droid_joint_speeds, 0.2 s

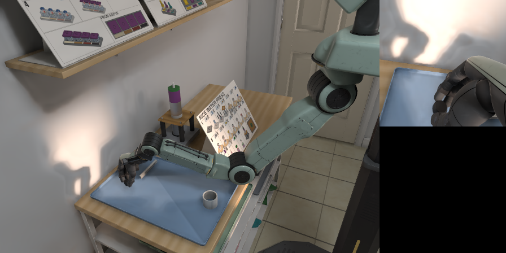R joints -33 35 82 -20 -82 52, 713 363 62, 8 25 -96, 96 -29 1, 20, tips 19 35 149, 31 74 150, 8 75 150, -13 51 68. Torso joints 555. Base. Camera -70 902 877, 53 -66 -53, -80 -59 -6

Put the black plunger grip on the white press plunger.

[0.21, -0.09, 0.61, 0.09, -0.31, -0.44, 0.96, 0.000, 0.000, 0.000, 0.000, 0.000, 0.000, 0.000, 0.000, 0.000, 0.000, 0.000, 0.000, 0.000, 0.000, 0.000, 0.00]
